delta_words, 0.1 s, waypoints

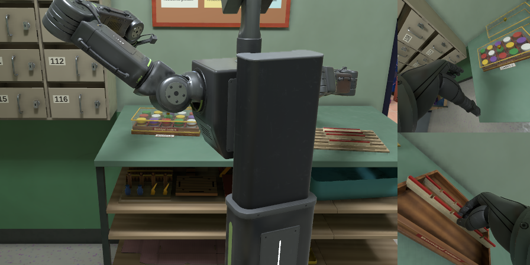R 378 528 1814, 5 99 11, 15 -11 98, 0, tips 13 33 104, 20 45 105, 5 45 105, -9 36 47, -18 35 43. L -234 303 1408, 0 100 0, 36 0 -93, 81, tips 13 10 103, 18 -89 104, 3 -90 105, -11 -90 102, -24 -88 86. Base. Camera 581, 0 34 94, 100 -1 0

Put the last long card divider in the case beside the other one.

R right 1 down 2 near 1 tipleft 1t501510496i498494498m499495498r501499500l501499500 L right 1 tipaway 0 B500500500
